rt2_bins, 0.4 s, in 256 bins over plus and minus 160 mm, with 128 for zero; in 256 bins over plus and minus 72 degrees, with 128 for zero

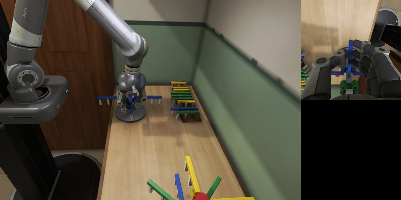R 484 -28 165, -6 3 -100, -100 -7 6, 6, tips 0 -16 175, 30 13 178, 0 13 178, -30 13 178. Base. Camera 514 -698 675, 7 81 -58, 100 -6 4

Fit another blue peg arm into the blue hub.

0 127 130 128 128 129 127 255 128 128 128 128 128 128 128 128 128 128 128 128 128 128 128
